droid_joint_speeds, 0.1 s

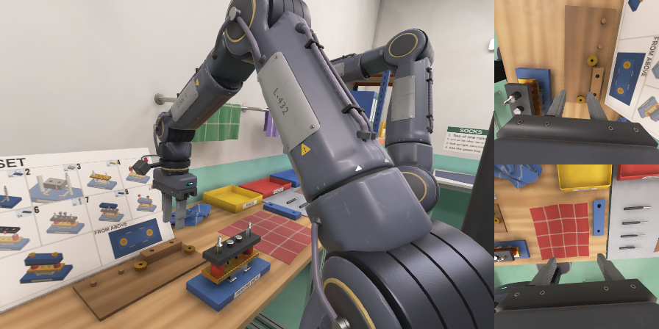R joints 5 9 -12 87 -18 79 -11, 413 -397 290, 0 0 -100, -6 -100 0, 79. L joints -38 51 -27 80 3 59 101, 524 35 133, 0 -1 -100, 99 -13 0, 40. Torso joints 513. Base. Camera 87 443 406, 50 -84 -20, -84 -53 9

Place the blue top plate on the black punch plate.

[0.39, 0.48, -0.14, -0.37, 0.23, -0.19, -0.42, 0.31, 0.23, 0.08, -0.01, -0.14, -0.05, -0.06, -0.24, 0.64, -0.001, 0.000, 0.000, 0.00]
